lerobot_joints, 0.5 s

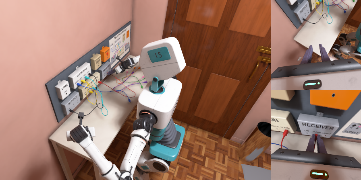R joints 117 60 -117 119 -125 57 71, 585 -267 122, 74 2 -67, 2 -100 -1, 12. L joints 137 103 -93 109 -61 104 -30, 330 419 234, 38 -45 -81, -77 -64 0, 31. Torso joints 247. Base. Camera -147 877 1117, 29 -70 -66, -90 -43 6
{"right_j1.pos": 117.1, "right_j2.pos": 60.2, "right_j3.pos": -117.3, "right_j4.pos": 118.7, "right_j5.pos": -125.2, "right_j6.pos": 56.8, "right_j7.pos": 70.9, "right_grip.pos": 9, "left_j1.pos": 137.4, "left_j2.pos": 102.9, "left_j3.pos": -93.3, "left_j4.pos": 109.0, "left_j5.pos": -61.1, "left_j6.pos": 104.1, "left_j7.pos": -29.5, "left_grip.pos": 24, "t1.pos": 246.8, "forward.pos": 0.0, "left.pos": 0.0, "turn_left.pos": 0.0}

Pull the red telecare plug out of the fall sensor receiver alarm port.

{"right_j1.pos": 120.0, "right_j2.pos": 63.2, "right_j3.pos": -119.2, "right_j4.pos": 124.1, "right_j5.pos": -125.8, "right_j6.pos": 58.6, "right_j7.pos": 72.5, "right_grip.pos": 0, "left_j1.pos": 137.4, "left_j2.pos": 102.8, "left_j3.pos": -93.3, "left_j4.pos": 109.0, "left_j5.pos": -61.1, "left_j6.pos": 104.2, "left_j7.pos": -29.5, "left_grip.pos": 24, "t1.pos": 246.3, "forward.pos": 0.0, "left.pos": 0.0, "turn_left.pos": 0.0}
